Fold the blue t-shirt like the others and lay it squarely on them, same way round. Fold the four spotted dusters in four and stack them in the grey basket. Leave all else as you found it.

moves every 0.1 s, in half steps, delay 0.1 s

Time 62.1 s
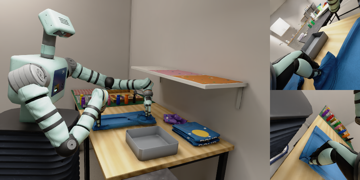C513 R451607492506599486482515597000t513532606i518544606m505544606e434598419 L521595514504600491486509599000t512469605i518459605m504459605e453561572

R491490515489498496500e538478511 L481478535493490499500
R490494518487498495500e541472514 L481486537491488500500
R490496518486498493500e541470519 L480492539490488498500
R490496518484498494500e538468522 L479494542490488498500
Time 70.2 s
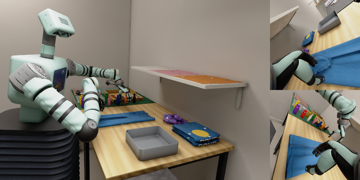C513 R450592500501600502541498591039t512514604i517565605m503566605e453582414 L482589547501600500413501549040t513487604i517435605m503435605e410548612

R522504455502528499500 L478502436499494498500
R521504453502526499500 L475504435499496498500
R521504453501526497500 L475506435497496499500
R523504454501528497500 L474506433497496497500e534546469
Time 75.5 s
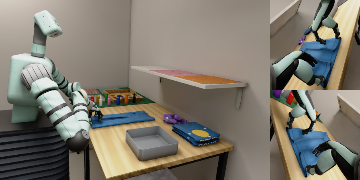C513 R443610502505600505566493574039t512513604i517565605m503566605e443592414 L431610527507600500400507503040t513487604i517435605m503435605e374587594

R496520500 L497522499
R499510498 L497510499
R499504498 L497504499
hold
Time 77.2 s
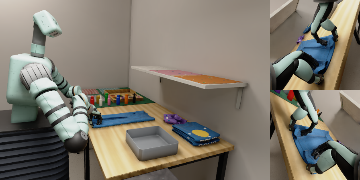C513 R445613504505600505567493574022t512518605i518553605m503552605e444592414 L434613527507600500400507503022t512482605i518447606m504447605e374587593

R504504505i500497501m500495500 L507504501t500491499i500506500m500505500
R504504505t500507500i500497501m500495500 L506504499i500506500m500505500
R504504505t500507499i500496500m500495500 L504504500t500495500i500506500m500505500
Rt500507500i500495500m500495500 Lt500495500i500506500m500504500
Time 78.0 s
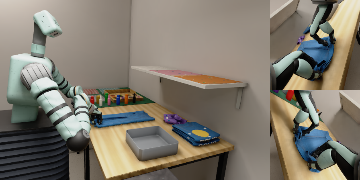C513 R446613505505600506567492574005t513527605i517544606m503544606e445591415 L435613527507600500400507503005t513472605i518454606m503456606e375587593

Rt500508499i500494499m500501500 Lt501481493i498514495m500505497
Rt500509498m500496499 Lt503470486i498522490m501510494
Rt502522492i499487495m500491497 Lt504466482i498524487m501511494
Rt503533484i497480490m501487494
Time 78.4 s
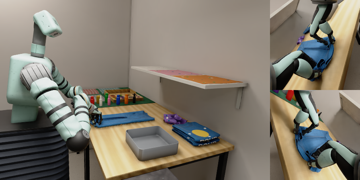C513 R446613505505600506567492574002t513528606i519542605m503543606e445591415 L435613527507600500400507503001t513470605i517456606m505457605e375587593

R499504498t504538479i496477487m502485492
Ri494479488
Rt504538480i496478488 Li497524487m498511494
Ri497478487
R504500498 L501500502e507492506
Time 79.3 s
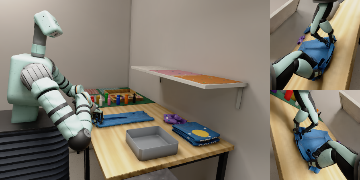C513 R449610506504600504567494574001t513529606i518542605m503543606e447590417 L438610529506600500400506503001t514470605i518456606m506457605e378584594

R529456511498500501500 L529456516499500503500
R532456512498500501500 L531456515500500504500
R533458514499500503500 L532458517
R534460513497502503500 L534458518501498502500
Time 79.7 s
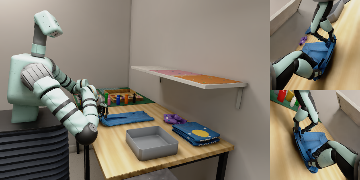C513 R456601508502600503567496574001t513529606i518541605m503543606e453586422 L445601532504600500400504503001t514470605i518456606m506457605e385578596

R534460513 L533458516499498503500
R533458516498500501500 L533460516500498504500
R533460516498500501500 L533460516
R535462515498502501500 L536460517501500502500
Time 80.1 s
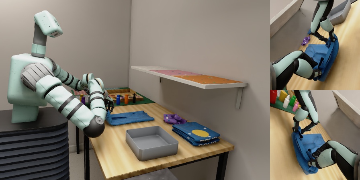C513 R465591512501600501567499574001t513529606i518541605m503543606e460580427 L454591536501600500400501502001t514470605i518456606m506457605e392571597

R535460515498502501500 L536462517501500502500
R535460515496500502500 L533462516501498502500
R535460515496500502500 L533460516502498504500
R535460515499502503500 L535460515
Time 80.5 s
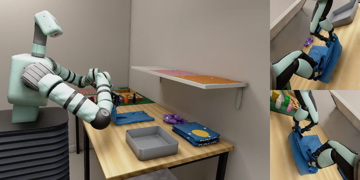C513 R472584515499600499568501573001t513529606i518541605m503543606e465572432 L461584540499600500400499501001t514470605i518456606m506457605e398564598

R535462515499502503500 L535462515499500503500
R535462515 L535462515499498503500
R535462515498500501500 L535462515500498504500
R533464514496502502500 L531466515
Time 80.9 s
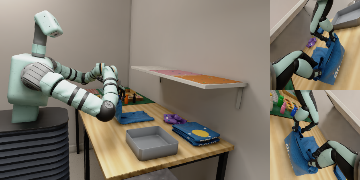C513 R481576519497600498569504573001t513529606i518541605m503543606e469565437 L469576543496600500400496500001t514470605i518456606m506457605e403557597

R527470512 L527470512
R517478508 L519478507500500500500
R508486503500500500500 L509486505
R503492501 L503492501
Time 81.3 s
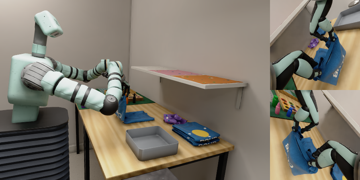C513 R485572521496600496569505572001t513529606i518541605m503543606e471561440 L474572545495600500400495500001t514470605i518456606m506457605e406554596

hold
hold
hold
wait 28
B506500501
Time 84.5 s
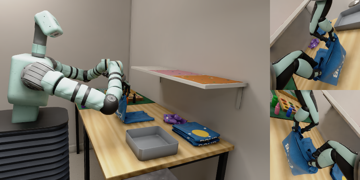C513 R485572521496600496569505572001t513529606i518541605m503543606e471561440 L474572545495600500400495500001t513470605i518456606m506457605e406554596

B518500502
L503500503501498502500 B529500503
B534500503
B529500503
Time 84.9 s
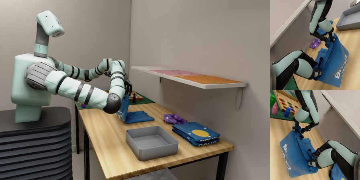C513 R493571525497600496569505573001t513529606i518541605m503543606e481561445 L482572549495600500400495499001t513470605i518456606m506457605e415554600

B516500502
hold
hold
hold
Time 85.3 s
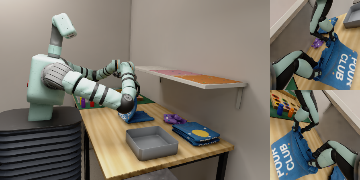C513 R499572529497600496568505573001t513529606i518541605m503543606e486560447 L488572553495600500400495498001t513470605i518456606m506457605e418553603

hold
hold
hold
hold
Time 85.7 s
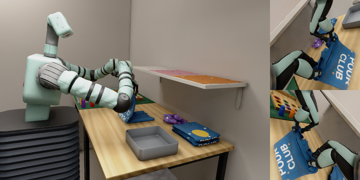C513 R499572529496600496568506573001t513529606i518541605m503543606e485561447 L488572553494600500400494498001t513470605i518457606m506457605e418554602

hold
hold
hold
hold
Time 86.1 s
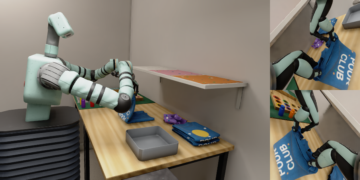C513 R498571528497600496568505573001t513529606i518541605m503543606e485561447 L487571552495600500400495498001t513470605i518456606m506457605e418554602

R504502500 L503502501
R507504501498500501500 L507504501
R514510502 L514510502499500503500
R521518504497502503500 L520518506500502504500
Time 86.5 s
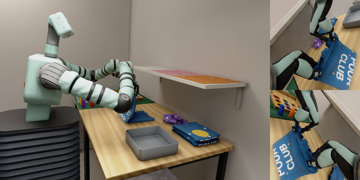C513 R501573529496600495568506573001t513529606i518541605m503543606e485561447 L489573553494600499400494498001t513470605i518457606m506457605e419554601

R527524506495502504500 L526526510501502506500
R532528508 L532528512501502506500
R532530508496500502500 L532530512
R530530508497502503500 L529530511501500502500
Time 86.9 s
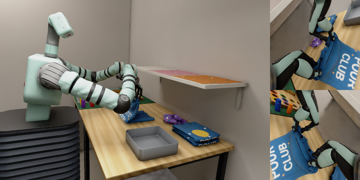C513 R507579530493600493569510572001t513529606i518541605m503543606e484563450 L495579555489599500401489500001t514471605i518457606m506457605e421557598

R529530511497502503500 L530530513502498504500
R531530510 L531530515500498504500
R530530513498500501500 L529530516
R530530513498502501500 L528530514501498502500
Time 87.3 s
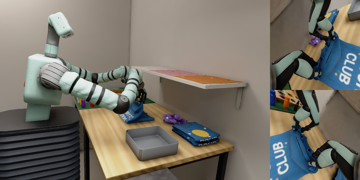C513 R514587533491599491569513571001t513529606i518541605m503543606e483564453 L502587558486599499401486499001t513471605i518457606m506457605e423559594

R530530513498502501500 L528532514501498502500
R529532511498502501500 L528532514501500502500
R527532512498500501500 L527532516501500502500
R529530511498500501500 L528532514501500502500
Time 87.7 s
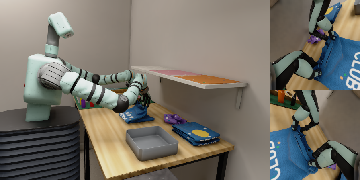C513 R521594536489599489570516570001t513529606i518541605m503543606e482564458 L509594561484599499401484499001t513471605i518457606m506457605e426560589

R529530511498500501500 L528532514501500502500
R527530512498500501500 L528530514501500502500
R525528511498500501500 L525526511501500502500
R520522506 L520522511
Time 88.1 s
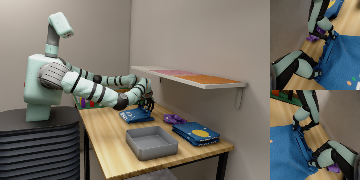C513 R527602539487598487569519570001t513529606i518541605m503543606e481562465 L516602564482598499402482499001t513471605i518457606m506458605e430560584

R513514505500500500500 L514516507
R507508501 L506508504
L501500502t504466482
R499496498 L498496501501498502500
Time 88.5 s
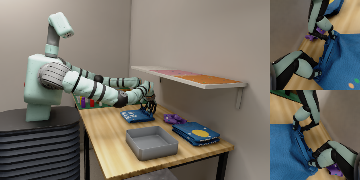C513 R530606540486598487569519570001t513529606i518541605m503543606e480561467 L519606565481598500402481499001t514471605i518457606m506458605e432559581

hold
L497496499500500500500
hold
hold
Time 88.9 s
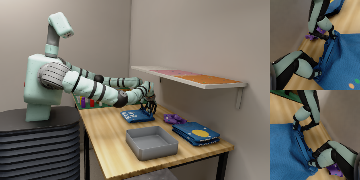C513 R530605540487598487569519570001t513529606i518541605m503543606e480561467 L519605565481598499402481498001t514471605i518457606m506458605e432559581

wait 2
L497498499
R499498498501500497500t504532484i498483491m501490494 L498498501501500497500t503471486i498519490m498508495
R500498500t501514494i499501499m501502498 L498498501t501488495i499504497m498498499
R500498500502500499500t500497498i500513500m501514500 L498498501501500497500t499504499i500489500m498488500
R499498498502500499500t500491499i500516500m502515500 L498498501t499509500i500485500m499485500
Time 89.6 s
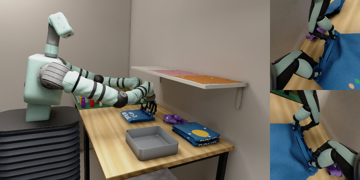C513 R531606540488598487569518570002t513530605i517545606m502545605e480561467 L519606565482598500402482498003t513470604i518455606m505455605e432560581

R499498498t500488500i500514499m501513500 L500496500499500498500t499512500i500486499m498487500
R500496500501500497500i500508500m500505500 L500496500498500496500t500508500i500493499m499494500
R500496500503500497500t500497500i500502500 L500498500500500496500t500503500i500499499
R502500499505500496500i500499500 L503500503502500495500i500501500
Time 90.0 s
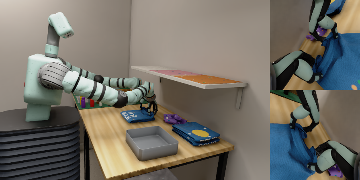C513 R532606541489599488570516570026t513520604i518559605m504559605e480562467 L520606566484599499401484498026t513480604i518441605m503441605e431560581

R509502500506502495500 L509500505500498491500
R520502506512504488500 L518500511502496484500t500495499m500501500
R530500508516506482500m500499500 L528500518501494478500t501489498i500504499m500503499
R535498510516506482500t500506499i500497499m500497499 L533498520502494475500t501484496i500508498m500505499
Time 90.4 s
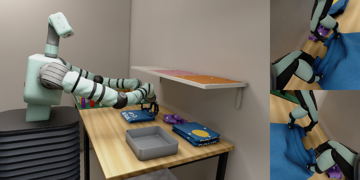C513 R536607542496600495572506569026t513520604i517558605m503558605e480563466 L524607568493600500400493496023t513478604i518442605m503442605e431561581

R535492509517504484500t501511498i500494499m500496499 L531492519502496475500
R517472503515502484500t501512498i500493499m500496499 L516474510502498479500t499509502i500496501m500498501
R499456498510500489500t500496501i500502501m500502500 L498458501502498484500i500494502
R485454491506498493500t499492502 L482454495
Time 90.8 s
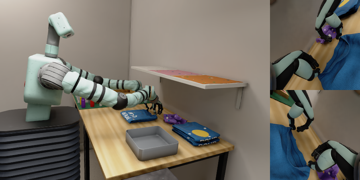C513 R542604544507600506574490567011t514530603i517552604m503554604e481564463 L530604571509600501401509493014t513471603i518446604m503444605e429562584

R474458485503496497500m500503501 L473458488500500496500t500505501
R465468481502494499500 L464468483
R460478479501494502500i500501500 L459476481498498501500
R455484478499494503500 L455482478499498503500
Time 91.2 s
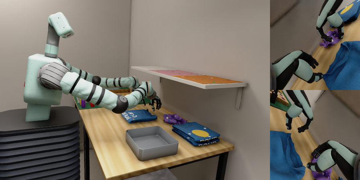C513 R536596541510599509571487569024t513521605i518557605m503558605e481567455 L524596569513599501401513492024t512479604i518443605m503442605e424564590

R454486477496494502500 L453486479
R454488475496494502500 L452490480500500504500
R454490475499494503500 L452490480500498504500
R455490474499492503500 L454490481
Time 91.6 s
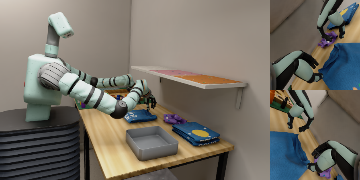C513 R526594536508599508568488572024t512521605i518558605m503558605e480570447 L514594564511599501401511491024t512479604i518443605m503442605e419567593

R455490474497490503500 L455490483499498503500
R455490474497490503500 L455490483499496503500
R455492474498490501500 L455492483499496503500
R455492474498490501500 L455492483e485502511
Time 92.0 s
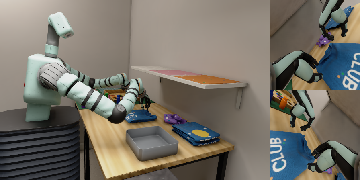C513 R517592530506600507563490577024t512521605i518558605m503558605e479573440 L504592561510599501401510489024t512479604i518443605m503442605e415570596

R455492474499490503500 L453492484502498504500
R455494474499490503500 L454494486502496504500
R455494474499488503500 L456494485499496503500
R455496472496490502500 L457494487499496503500
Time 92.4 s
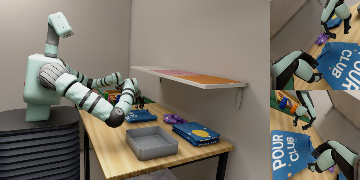C513 R507591525505600507557491582024t512521605i518558605m503558605e478574433 L494591557508600502401509486024t512479604i518443605m503442605e411571598

R457496473496490502500 L458496488
R468496482 L467496491499498503500
R482496489500496500500 L480496494
R491498495
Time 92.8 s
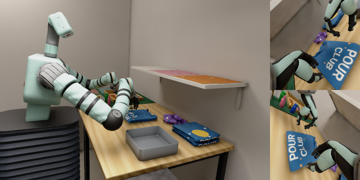C513 R499591520504600506552493585024t512521605i518558605m503558605e477574428 L487591555507600501401507484024t512479604i518443605m503442605e408572600

L497498499
hold
R497496499
hold
R497496503 L496496502
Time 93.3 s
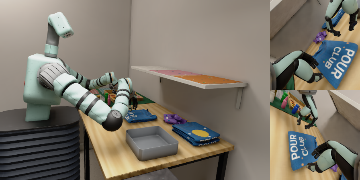C513 R499591519504600506551493586024t512521605i518558605m503558605e477574428 L486591555507600501401507484024t512479604i518443605m503442605e408572600

R495496509500498500500 L494496507 B500498498
R492498512 L491498513500498500500 B501496496
R491498515500498500500 L489498514 B501495495
R491498519 L488498517500496500500 B500494494
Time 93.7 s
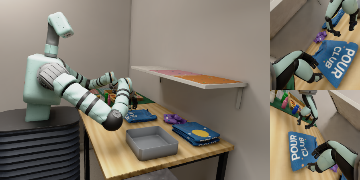C513 R499591520504600506551493586024t512521605i518558605m503558605e478574428 L486591555507600501401507484024t512479604i518443605m503442605e408572600

R487496524500498500500 L484496523 B500493492
R484494527500496500500 L479496527502496499500 B501492491
R484496533500494500500 L479496531502496499500 B501490490
R484498538 L479498536500496500500 B501489489
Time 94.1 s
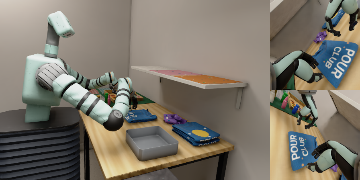C513 R499591520504600506551493586024t512521605i518558605m503558605e478574428 L486591556507600501402507484024t512479604i518443605m503442605e407572600

R482498539500496500500 L475498537500494500500 B501488488
R479496542500494500500 L472496539500494500500 B501488487
R477496546502494499500 L471496542500494500500 B501487486
R476496548502494499500 L470496546500494500500 B501486485
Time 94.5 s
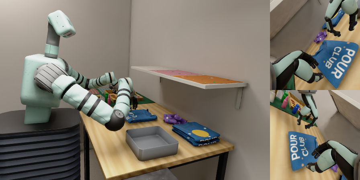C513 R499591520504600506551493586024t512521605i518558605m503558605e479574428 L486591556507600501402507484024t512479604i518443605m503442605e406570599

R475498551500494500500 L469498549501494502500 B501485484
R475496551500494500500 L468498550501494502500 B501484483
R475496553500494500500 L466496551500494500500 B502484483
R475496553502492499500 L466496551500494500500 B502484483
